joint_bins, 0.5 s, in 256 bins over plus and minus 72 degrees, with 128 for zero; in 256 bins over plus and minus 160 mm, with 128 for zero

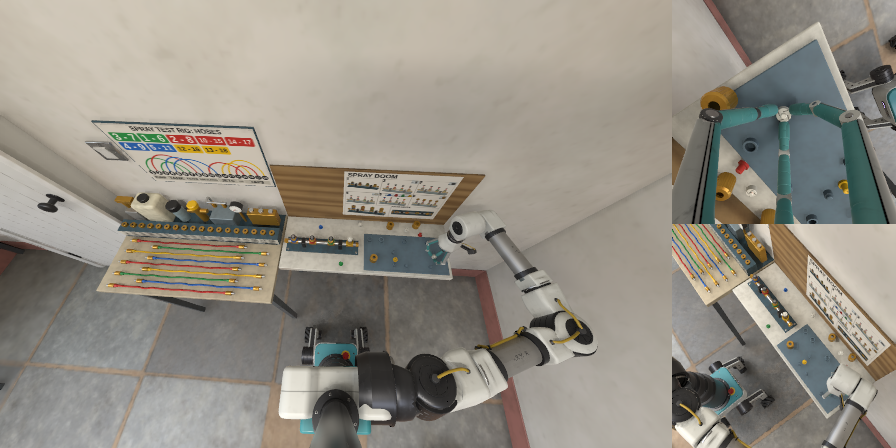R joints 76 78 -76 96 -95 86 81, 487 -435 12, 0 0 -100, -45 89 0, 16, tips 0 -16 199, 13 7 200, -12 7 200. Torso joints 283. Base. Camera 122 -10 981, 47 1 -88, 1 -100 -1

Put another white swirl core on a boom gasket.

139 121 128 135 130 139 141 3 128 129 128 127 128 128 128 128 128 127 128 128 128
